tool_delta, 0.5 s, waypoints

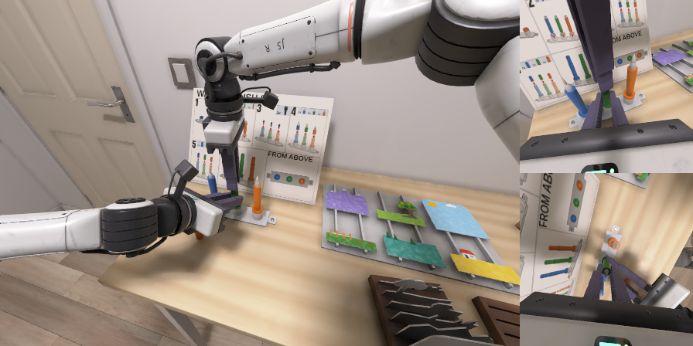R -65 304 355, 0 100 0, -12 0 -99, 18. L -67 359 350, 42 54 72, 86 0 -51, 18. Base. Head -12 38. Camera 1271, 0 62 79, 100 0 0

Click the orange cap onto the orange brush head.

R500499500500500500515 L499501499500500500518 B500500500
